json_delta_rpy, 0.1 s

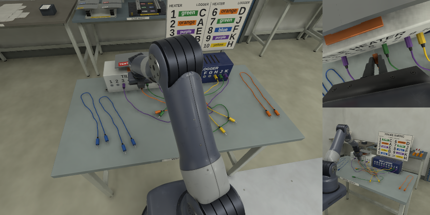R 658 163 65, 41 -1 -91, 0 -100 1, 14. Base. Head -9 50. Camera 17 161 648, 63 -11 -77, -15 -99 1

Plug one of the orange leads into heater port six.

{"arm": {"position": {"x": 0.9, "y": -1.1, "z": 0.0}, "grip": 0.00}}
